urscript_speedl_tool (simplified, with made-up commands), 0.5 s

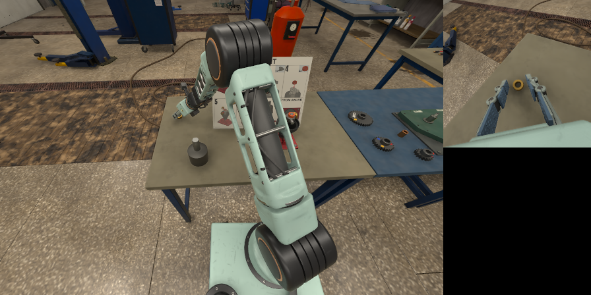R -224 556 653, -53 71 45, 64 -1 77, 47. Base. Head 0 53. Camera 589, 0 79 61, 100 0 0

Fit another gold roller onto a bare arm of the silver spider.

speedl(in_tool([-0.018, -0.001, 0.022, 0.00, 0.00, 0.00]), a=5)
rq_move(169)
set_base([0.000, 0.000, 0.000])
set_head([0.00, 0.00])
